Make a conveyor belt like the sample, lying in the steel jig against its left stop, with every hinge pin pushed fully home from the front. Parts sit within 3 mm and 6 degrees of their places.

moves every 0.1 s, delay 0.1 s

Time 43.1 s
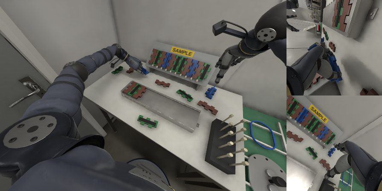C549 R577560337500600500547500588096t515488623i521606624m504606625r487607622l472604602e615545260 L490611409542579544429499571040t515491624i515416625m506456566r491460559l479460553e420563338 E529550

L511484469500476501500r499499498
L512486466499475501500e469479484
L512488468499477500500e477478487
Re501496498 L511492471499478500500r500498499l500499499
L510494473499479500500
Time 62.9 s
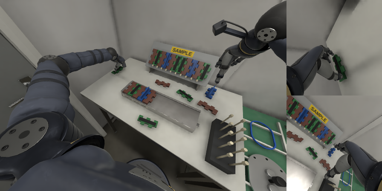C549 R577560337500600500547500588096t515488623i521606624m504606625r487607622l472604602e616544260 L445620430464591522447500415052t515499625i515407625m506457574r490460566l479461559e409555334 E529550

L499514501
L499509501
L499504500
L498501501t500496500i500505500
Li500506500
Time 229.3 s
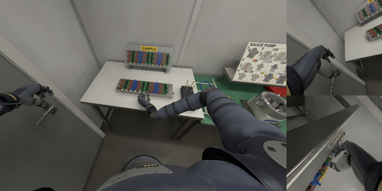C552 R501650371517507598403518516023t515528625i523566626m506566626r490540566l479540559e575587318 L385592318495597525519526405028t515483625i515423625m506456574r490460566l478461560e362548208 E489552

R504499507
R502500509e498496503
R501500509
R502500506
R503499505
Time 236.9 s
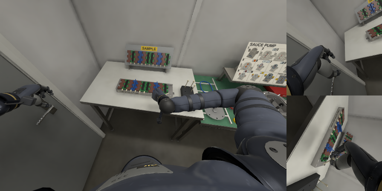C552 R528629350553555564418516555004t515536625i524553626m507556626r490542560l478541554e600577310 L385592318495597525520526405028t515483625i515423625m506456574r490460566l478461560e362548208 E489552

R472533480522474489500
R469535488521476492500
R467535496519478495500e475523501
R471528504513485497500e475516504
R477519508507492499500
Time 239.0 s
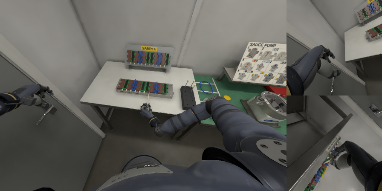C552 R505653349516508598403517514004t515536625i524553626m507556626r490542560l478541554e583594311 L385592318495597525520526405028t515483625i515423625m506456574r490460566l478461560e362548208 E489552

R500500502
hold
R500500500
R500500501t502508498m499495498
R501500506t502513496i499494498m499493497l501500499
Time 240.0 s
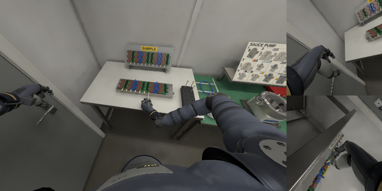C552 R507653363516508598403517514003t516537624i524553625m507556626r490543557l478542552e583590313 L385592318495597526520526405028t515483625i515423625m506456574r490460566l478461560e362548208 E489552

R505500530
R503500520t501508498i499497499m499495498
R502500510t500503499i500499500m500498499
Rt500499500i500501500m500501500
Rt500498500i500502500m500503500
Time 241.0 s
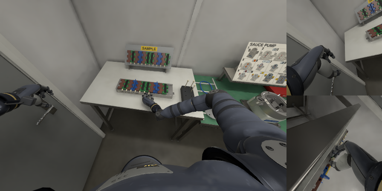C552 R508653374516508598403517514017t515530624i524561625m507564626r490543558l478541552e582587315 L385592318495597525520526405028t515483625i515423625m506456574r490460566l478461560e362548208 E489552

Rr500499503l500499503
Rr500500502l500500502
R499500496i499500500r500500502
R499499491
R501498490r500500502l500500502
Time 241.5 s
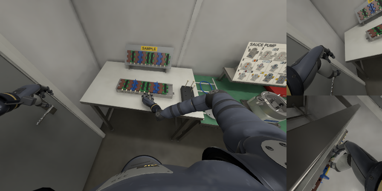C552 R508653372516508598403517514022t515528624i524566625m507566626r490541564l478540557e582588315 L385592318495597525520526405028t515483625i515423625m506456574r490460566l478461560e362548207 E489552

R503496491
R507494494r500500502
R509493497r500499501l501500501
R508494501
R505496504
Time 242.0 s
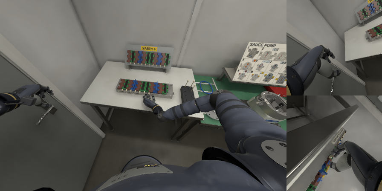C552 R511650370516508598403517514022t515528624i523566625m507566626r490540566l479540559e586586314 L385592318495597525519526405028t515483625i515423625m506456574r490460566l478461560e361548208 E489552

R503498507l500499501
R502500509
R502500508e498496503
R502500506
hold
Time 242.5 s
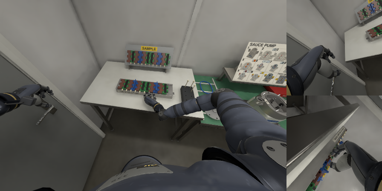C552 R512650373515509598402517514022t515528624i523565625m507566626r490540566l478539560e587585315 L385592318495597526520526405028t515483625i515423625m506456574r490460566l478461560e362548208 E489552

Ri501500500
hold
hold
R501499501i500501501
R499499498500502500500
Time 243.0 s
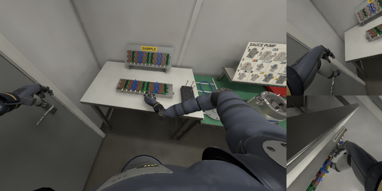C552 R512649373515509598402517514022t515528624i524565625m507566626r490540566l478539560e587585315 L385593318495597526520526405028t515483625i515423625m506456574r490460566l478461560e362548208 E489552

R499496495496506501500
R501491492490511502500
R506487492485516504500
R509485493481521506500e502489505
R514484496479524508500e502486506
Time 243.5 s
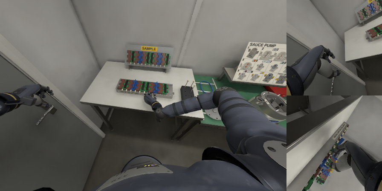C552 R514646370533526591406516529022t515528624i524566626m507566626r490540566l478539560e587583315 L385593318495597525520526405028t515483625i515423625m506456574r490460566l478461560e362548208 E489552

R518484499479525511500
R522484502479526513500
R525483504480526515500
R530482505482525517500
R534483507484525518500
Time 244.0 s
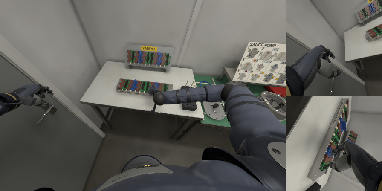C552 R527639369556565552424515563022t515528624i524566626m507566626r490540566l478539560e592576316 L385592318495597525519526405028t515483625i515423625m506456574r490460566l478461560e362548207 E489552

R537483508486526519500e526482488
R541483510488526521500e527482485
R545483511490526522500e531484479
R549483511492525523500e532486474
R553483512495525523500e532486470
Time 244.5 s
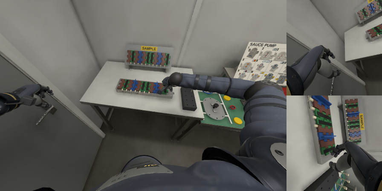C552 R548630372539591509457510590022t515528624i524566626m507566626r490540566l478539560e607567308 L385592318495597525519526405028t515483625i515423625m506456574r490460566l478461560e362548207 E489552

R557484512497525523500e531486467
R561486512499525523500e528487466
R564488513501524523500e525486466
R563491512502521520500
R559495510503518516500
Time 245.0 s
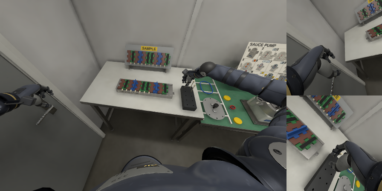C552 R578623379498600497498503600022t515528624i524566626m507566626r490540566l478539560e622560291 L385592318495597525519526405028t515483625i515423625m506456574r490460566l478461560e361548208 E489552

R547501506503512511500
R533504503502507506500
R519505501501503503500
R509504500
hold
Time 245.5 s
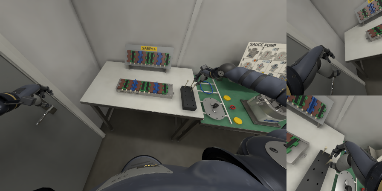C552 R596624381482598502514500599022t515528624i524566626m507566626r490540566l478539560e627557282 L385592318495597525520526405028t515483625i515423625m506456574r490460566l478461560e361548208 E489552

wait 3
R500500500
hold
hold
R500506500500501500500
R499511500
R499514500
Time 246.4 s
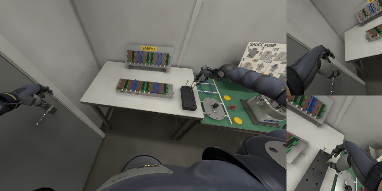C552 R597625381483598502514500599022t515528624i524566626m507566626r490540566l478539560e627557282 L385592318495597525520526405028t515483625i515423625m506456574r490460566l478461560e361548208 E489552

R500512500
R500508500
R500504500t500505500i500494500m500495500
Ri500493500m500494500
Rt500505500i500493500m500494500
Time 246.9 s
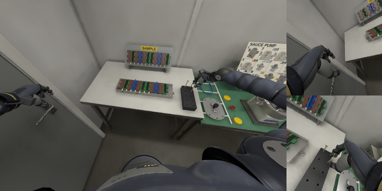C552 R596630381483598502515501599021t515529624i524565626m507565626r490540566l478539560e626559283 L385592318495597525519526405028t515483625i515423625m506456574r490460566l478461560e361548207 E489552

Rt500505500i500493499m500494500
Rt500505500i500493500m500494500
Rt500505500i500493500m500494500
Rt500501499m500498499
Rt500506498i499497498m499497498r500500499l501501499
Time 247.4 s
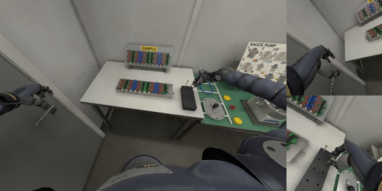C552 R597630381483598502515500599005t515535625i524555627m507556626r490540566l478539560e627559283 L385592318495597525520526405028t515483625i515423625m506456574r490460566l478461560e361548208 E489552

Ri499499498r500500497l501500497
R500494500t501509498i499499499m500496499
R500487499t501508499r500500497l500500497
R500476499t501506499r500501498
R499469499i499497499r500501498l500501498
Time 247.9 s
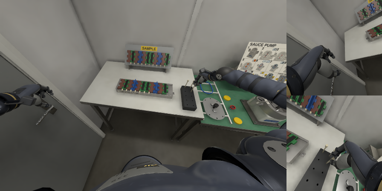C552 R597628381483598502515500599003t515536625i524553626m507556626r490540563l479539557e627558283 L385592318495597525519526405028t515483625i515423625m506456574r490460566l478461560e361548207 E489552

R495470497
R489477495500499499500
R475483492499496496500
R460487489498493493500
R445491489497488489500
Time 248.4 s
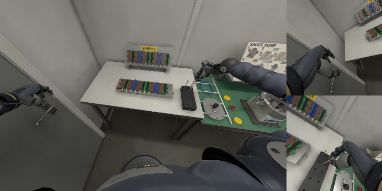C552 R591615379485599502512500599003t516536625i524554626m507556626r490541561l478540555e628555281 L385592318495597525519526405028t515483625i515423625m506456574r490460566l478461560e361548208 E489552

R436495490497482484500t500506498m499495498r500501499e484506531
R433500489497478480500l500500499e478507538
R434503487499477478500e474507540
R437507484501476477500e470510539
R441510481503475477500e468512536
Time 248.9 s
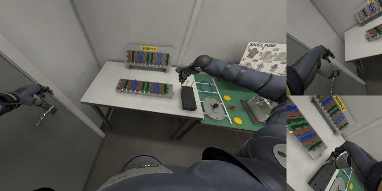C552 R557613371521598500476505597003t516536625i524554626m506555626r490541560l478540554e615559301 L385592318495597525520526405028t515483625i515423625m506456574r490460566l478461560e362548207 E489552

R445514476505475477500e468512532
R450517474507475478500e468513528
R456519472509475479500e469514523
R462521470511475480500
R469523470513475481500
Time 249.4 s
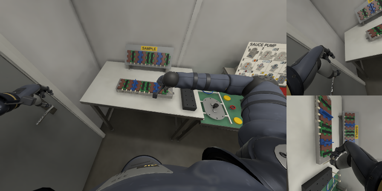C552 R533620361551582525442512580003t516536625i524554626m506555626r490542560l478540554e602565313 L385592318495597525520526405028t515483625i515423625m506456574r490460566l478461560e362548208 E489552

R475526470515475482500
R480528472517475483500
R484530474518475485500t499506498e485521501
R489532477520475487500e490519498
R493532481521475489500
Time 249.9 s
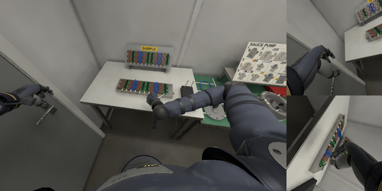C552 R520633347551550570415516550003t516536625i524554626m506555626r490542560l478540554e590577317 L385592318495597525519526405028t515483625i515423625m506456574r490460566l478461560e362548208 E489552

R494532488520476492500
R494531494519478494500e503522487
R493527500515483496500e504523485
R493521503510488498500e502519487
R493512505506493499500e499511493
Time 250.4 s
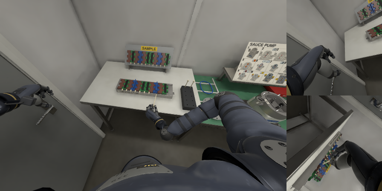C552 R514649342520513597403517517003t515536625i524554626m506555626r490542560l478540554e589590310 L385592318495597525519526405028t515483625i515423625m506456574r490460566l478461560e361548208 E489552

R495506504
R497502502
hold
hold
hold
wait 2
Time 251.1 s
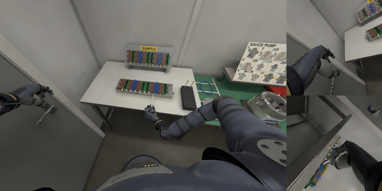C552 R512651344516509598402517514003t515536625i524554626m506555626r490542560l478540554e589591310 L385592318495597525520526405028t515483625i515423625m506456574r490460566l478461560e361548208 E489552

hold
R503502504501498500500
R506504507502497500500
R506503508
R503501507500499500500
R501500507
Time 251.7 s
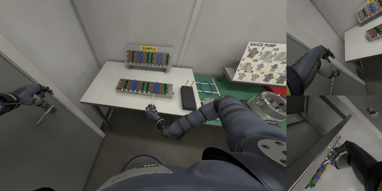C552 R514652346513508599402517512003t515536625i524554626m506555626r490542560l478540554e590590310 L385592318495597525519526405028t515483625i515423625m506456574r490460566l478461560e361548208 E489552

R500500508
hold
hold
hold
R502500507t499510497i499494498m500494497
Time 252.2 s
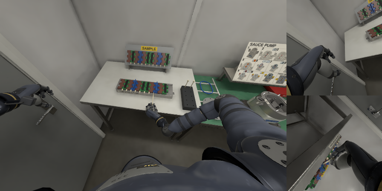C552 R514652349513508599402517511003t515536625i524554626m506555626r490542560l478540554e590589310 L385592318495597525520526405028t515483625i515423625m506456574r490460566l478461560e362548207 E489552

R503500515t499515495i498492496m500491495r500501498l501501499
R504499527i498492497r500501497l501501498e499491506
R505500535t500515495e498489508
R506500539i498494498r500501498l500501498e498490507
R506500537r500501498e497492506
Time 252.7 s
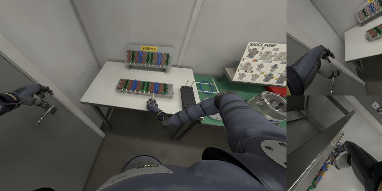C552 R516652361513508599402517511002t514537624i524552625m506555626r490542558l479541552e590586312 L385592318495597525520526405028t515483625i515423625m506456574r490460566l478461560e362548208 E489552

R505500529e497494505
R503500519t501511496i499495498m499493496
R501499510t500504499i500498499m500497499r500500501
Rt500499500i500501500m500501500
Rt500498500i500502500m500502500
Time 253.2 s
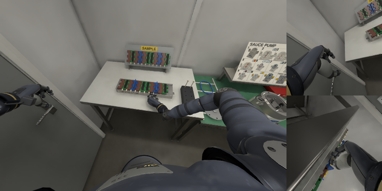C552 R518652373513508599402517511003t514536624i524552625m506556626r490543557l478542551e589583314 L385592318495597525520526405028t515483625i515423625m506456574r490460566l478461560e362548208 E489552

R500500499t500497500i500503500m500503500
Rt500496500i500504500m500504500
Rt500492500i500514500m500510499r500498503l500500503
Rt501495500i500511500m500507499r500499504l501498505
Ri500507500r500498506l500499503
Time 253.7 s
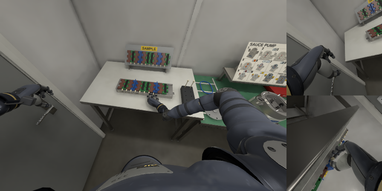C552 R518652373513508599402517511018t514530625i524562626m506564626r490542559l478542553e589583314 L385592318495597525520526405028t515483625i515423625m506456574r490460566l478461560e362548208 E489552

Rr500499505l501497504
Rr500498503
R500500496r500500502l500499504
R499500492r500500502l500500502
R501499490
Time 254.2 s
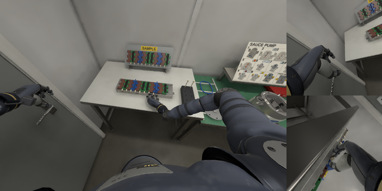C552 R518652372513508599402517511022t515528624i524566626m506566625r490540565l479538559e589583314 L385592318495597525520526405028t515483625i515423625m506456574r490460566l478461560e362548207 E489552

R503496492
R506494494
R509492497
R508494501
R505497504
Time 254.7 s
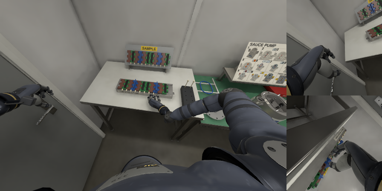C552 R520650368513508599402517511022t515528625i524566626m506566625r490540566l479539559e592582313 L385592318495597525519526405028t515483625i515423625m506456574r490460566l478461560e361548208 E489552

R503499507
R502499509
R502499509
R502500506
Re498497503
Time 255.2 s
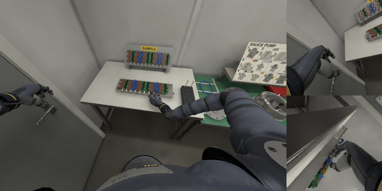C552 R522649372512508599402517511022t515528625i524565625m506566625r490540566l479539559e594581313 L385592318495597526520526405028t515483625i515423625m506456574r490460566l478461560e362548208 E489552

R503500505
R502500505
hold
hold
R501500502
R500499499500502500500i500501500
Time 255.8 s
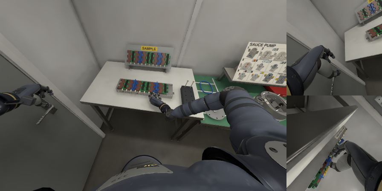C552 R522649372512508599402517510022t515528625i524565625m506566625r490540566l479539559e593580314 L385592318495597526520526405028t515483625i515423625m506456574r490460566l478461560e362548208 E489552

R499496495496506501500
R500492493491511502500
R503488493485516503500
R506485495481521505500i500499500
R509484499479524508500e500485506
